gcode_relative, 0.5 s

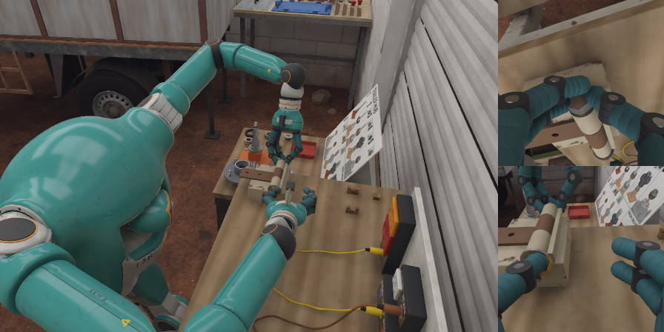R 415 224 82, -13 95 -28, 99 14 1, 56, tips 0 -39 145, 12 34 146, -12 34 147. L 346 377 64, 5 -34 -94, 97 -19 12, 4, tips 0 13 145, 12 -1 142, -12 -15 147. Base. Camera 562 -453 692, -29 74 -61, 93 37 0

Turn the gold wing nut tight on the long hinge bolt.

T1 G91 G1 X0.5 Y-0.1 Z-30.6 A0.0 B0.0 C0.0 S52.2
T1 M100 (thumb) 0.0 2.4 0.2
T2 G91 G1 X0.0 Y0.0 Z0.0 A0.0 B0.0 C0.0 S0.0
